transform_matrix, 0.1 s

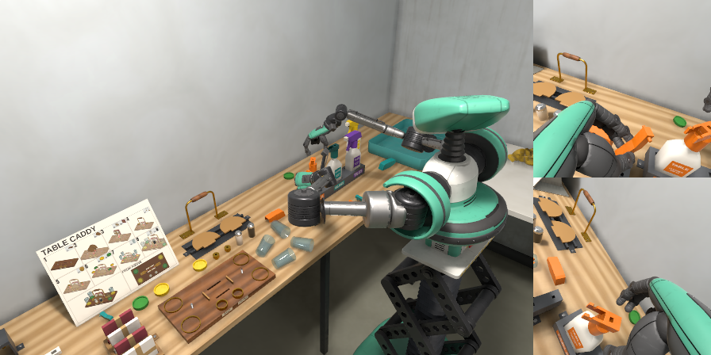R 646 -91 275, 0 0 -100, 87 50 0, 56, tips 15 11 124, 25 83 126, 5 82 126, -10 40 63, -22 39 58. L 561 66 231, 40 -61 -68, -83 -56 1, 9, tips 15 -32 124, 25 -55 126, 6 -56 125, -10 -43 56, -22 -42 51. Base. Camera -373 1062 1100, 66 -54 -52, -67 -74 -7
right matrix: -0.501 0.866 0.000 0.646 0.866 0.501 -0.002 -0.091 -0.002 -0.001 -1.000 0.275; gripper: 0.056; thumb: 0.015 0.011 0.124; index: 0.025 0.083 0.126; middle: 0.005 0.082 0.126; ring: -0.010 0.040 0.063; little: -0.022 0.039 0.058
left matrix: 0.383 -0.830 0.405 0.561 -0.561 -0.557 -0.613 0.066 0.734 0.008 -0.679 0.231; gripper: 0.009; thumb: 0.015 -0.032 0.124; index: 0.025 -0.055 0.126; middle: 0.006 -0.056 0.125; ring: -0.010 -0.043 0.056; little: -0.022 -0.042 0.051
base: 0.000 0.000 0.000

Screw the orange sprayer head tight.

right matrix: -0.500 0.866 0.001 0.652 0.866 0.500 -0.003 -0.092 -0.003 -0.001 -1.000 0.280; gripper: 0.057; thumb: 0.015 0.010 0.124; index: 0.024 0.083 0.126; middle: 0.006 0.083 0.125; ring: -0.010 0.040 0.065; little: -0.021 0.039 0.059
left matrix: 0.375 -0.722 0.581 0.589 -0.373 -0.692 -0.618 0.030 0.849 0.015 -0.529 0.217; gripper: 0.000; thumb: 0.017 -0.050 0.118; index: 0.022 -0.047 0.123; middle: 0.006 -0.049 0.122; ring: -0.010 -0.042 0.056; little: -0.021 -0.041 0.051
